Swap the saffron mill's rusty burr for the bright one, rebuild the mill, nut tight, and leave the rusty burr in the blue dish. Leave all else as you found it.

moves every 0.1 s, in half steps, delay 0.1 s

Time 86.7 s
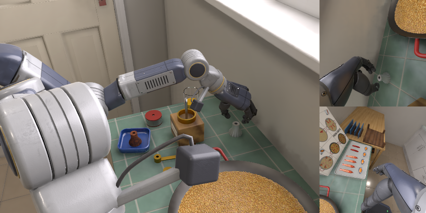C536 R494588271525595519500519402096t515488623i521606624m504606625r487607622l472604602e437567344 L548641421513593534407500536035t515478624i523428625m507428625r490460566l479461559e443610408

hold
hold
L499512502
L500528504t500498500i500503500m500503500
L501534503t501496499i500501500m500502499
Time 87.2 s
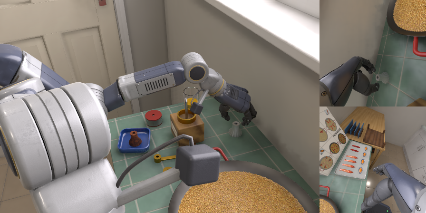C536 R494588271525595519500519402096t515488623i521606624m504606625r487607622l472604602e437567344 L548645422513593534407500537034t515477624i523429625m507428625r490460566l479461559e442611408

L500530500t500498500i500502500m500502500
L498518499t500496500m500502500
Lt501491498i500504499m500504499r500500498l500500498
Lt500499500i500501500m500501500r500500501l501500500
Lt500500501i500502501m500503501r500500501l500500501
